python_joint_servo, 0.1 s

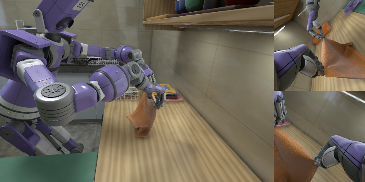R joints 94 54 -67 109 49 -60 46, 588 -164 187, 17 11 -98, 96 21 19, 0, tips 18 40 125, 22 52 126, 8 53 126, -13 47 121. L joints 100 42 -73 100 76 -47 -20, 580 42 191, 35 -7 -94, -31 93 -19, 0, tips 15 -38 126, 22 -53 127, 7 -51 126, -13 -47 122. Torso joints 427. Base. Camera 451 -825 528, 6 92 -38, 100 -5 4
right.servo_j([1.632, 0.939, -1.168, 1.906, 0.860, -1.044, 0.807])
right.gripper.move(0.000)
right.move_thumb(0.018, 0.040, 0.125)
right.move_index(0.022, 0.052, 0.126)
right.move_middle(0.008, 0.053, 0.126)
right.move_ring(-0.013, 0.047, 0.121)
left.servo_j([1.737, 0.727, -1.274, 1.746, 1.328, -0.822, -0.342])
left.gripper.move(0.000)
left.move_thumb(0.015, -0.038, 0.126)
left.move_index(0.022, -0.053, 0.127)
left.move_middle(0.007, -0.051, 0.126)
left.move_ring(-0.013, -0.047, 0.122)
torso.move(0.427)
base.move(0.000, 0.000, 0.000)

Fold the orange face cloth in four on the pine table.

right.servo_j([1.658, 0.962, -1.137, 1.981, 0.831, -1.095, 0.882])
right.move_thumb(0.021, 0.083, 0.100)
right.move_index(0.018, 0.026, 0.112)
right.move_middle(0.005, 0.038, 0.118)
left.servo_j([1.774, 0.753, -1.258, 1.812, 1.258, -0.830, -0.231])
left.move_thumb(0.022, -0.084, 0.099)
left.move_index(0.018, -0.023, 0.111)
left.move_middle(0.005, -0.038, 0.118)
torso.move(0.428)
